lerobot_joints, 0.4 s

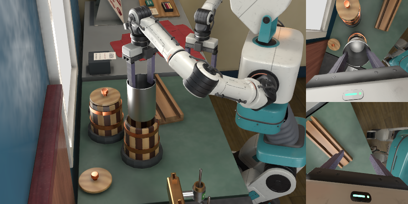R joints 135 23 -112 116 -52 73 -1, 329 -61 201, -1 0 -100, -99 16 1, 105. L joints 134 47 -108 81 117 -109 5, 458 315 336, 0 0 -100, -48 -88 0, 74. Torso joints 271. Base. Camera 9 1475 1130, 27 -77 -57, -94 -33 0
{"right_j1.pos": 134.9, "right_j2.pos": 22.7, "right_j3.pos": -111.7, "right_j4.pos": 116.4, "right_j5.pos": -52.3, "right_j6.pos": 72.7, "right_j7.pos": -1.4, "right_grip.pos": 82, "left_j1.pos": 134.1, "left_j2.pos": 47.2, "left_j3.pos": -108.2, "left_j4.pos": 81.3, "left_j5.pos": 116.8, "left_j6.pos": -109.3, "left_j7.pos": 5.1, "left_grip.pos": 57, "t1.pos": 271.2, "forward.pos": 0.0, "left.pos": 0.0, "turn_left.pos": 0.0}

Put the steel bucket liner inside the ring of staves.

{"right_j1.pos": 134.9, "right_j2.pos": 22.7, "right_j3.pos": -111.7, "right_j4.pos": 116.4, "right_j5.pos": -52.3, "right_j6.pos": 72.6, "right_j7.pos": -1.4, "right_grip.pos": 82, "left_j1.pos": 132.4, "left_j2.pos": 48.6, "left_j3.pos": -108.2, "left_j4.pos": 84.0, "left_j5.pos": 115.7, "left_j6.pos": -107.2, "left_j7.pos": 6.0, "left_grip.pos": 59, "t1.pos": 271.3, "forward.pos": 0.0, "left.pos": 0.0, "turn_left.pos": 0.0}
